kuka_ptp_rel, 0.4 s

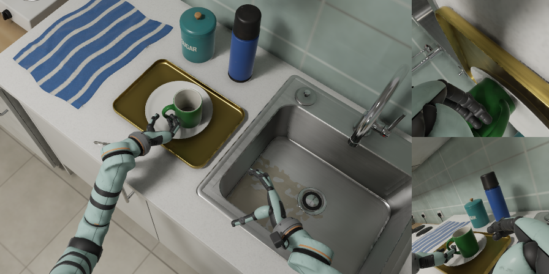R joints 98 54 -71 104 96 -20 87, 521 82 193, -29 88 -38, 95 32 3, 81, tips 13 -24 96, 17 103 96, 4 103 98. L joints 34 25 23 111 52 -81 -72, 619 402 68, 79 56 -25, -53 83 19, 23, tips 12 -21 103, 18 -53 105, 3 -60 105. Torso joints 184. Camera 206 -46 1088, 38 28 -88, 61 -79 2

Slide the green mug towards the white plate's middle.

L: PTP_REL {A1 -0.25, A2 1.02, A3 -4.27, A4 0.44, A5 -8.13, A6 2.61, A7 -5.05}
L: GRIP(18.2)
L: SET_thumb({thumb_x 0.7, thumb_y -8.5, thumb_z -0.9})
L: SET_index({index_x -1.1, index_y 2.5, index_z -0.8})
L: SET_middle({middle_x 0.1, middle_y 6.1, middle_z -1.1})
